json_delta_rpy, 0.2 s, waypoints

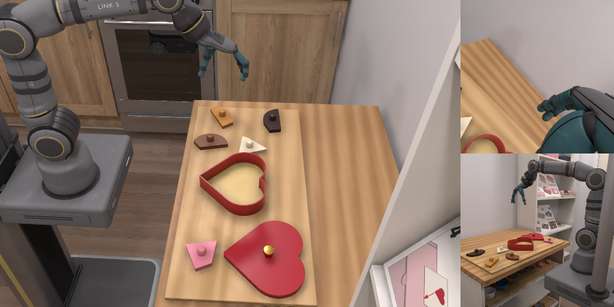R 459 76 310, 0 0 -100, 100 0 0, 81, tips 13 -10 103, 17 89 104, 3 85 105. Base. Camera 527 -765 860, -4 72 -69, 100 6 0

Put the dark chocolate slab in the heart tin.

{"arm": {"rotation": {"roll": 0.0, "pitch": 0.1, "yaw": 0.0}, "grip": 0.78, "index": {"index_x": -4.1, "index_y": 0.0, "index_z": 0.0}, "middle": {"middle_x": 1.5, "middle_y": -44.3, "middle_z": -30.8}}, "base": {"forward": 0.1, "left": 0.6, "turn_left": 0.0}}
